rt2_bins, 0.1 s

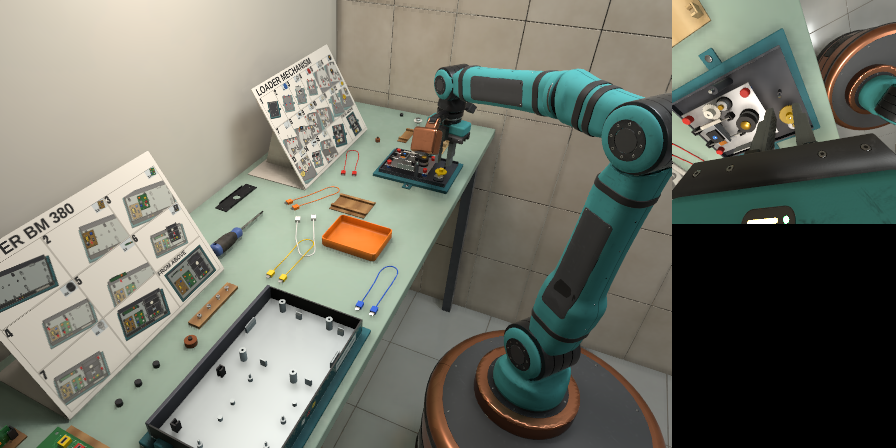R 526 -105 909, 0 0 -100, -97 -25 0, 24. Base. Camera -303 898 1613, 64 -49 -59, -60 -80 0

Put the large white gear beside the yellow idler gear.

0 139 109 129 128 128 115 200 128 128 128
